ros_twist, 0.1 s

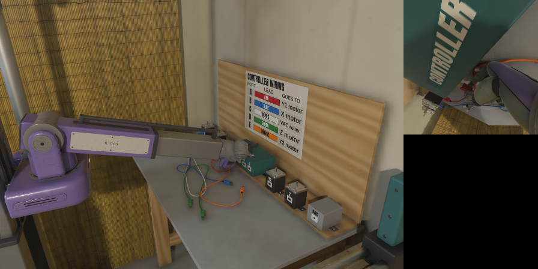R 752 193 51, 0 100 -1, -4 -1 -100, 0, tips 14 40 123, 16 63 122, 7 32 70, -8 29 64, -17 31 57. Base. Camera 253 -1021 716, 28 88 -39, 95 -32 -4

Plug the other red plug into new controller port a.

twist: {linear: {x: 0.033, y: 0.005, z: 0.000}, angular: {x: 0.00, y: 0.00, z: 0.00}}
gripper: {position: 0.000}
thumb: {thumb_x: 0.000, thumb_y: -0.010, thumb_z: 0.010}
index: {index_x: 0.000, index_y: 0.010, index_z: 0.010}
middle: {middle_x: 0.000, middle_y: 0.000, middle_z: 0.000}
ring: {ring_x: 0.000, ring_y: 0.000, ring_z: 0.000}
little: {little_x: 0.000, little_y: 0.000, little_z: 0.000}
cmd_vel: {linear: {x: 0.000, y: 0.000}, angular: {z: 0.00}}
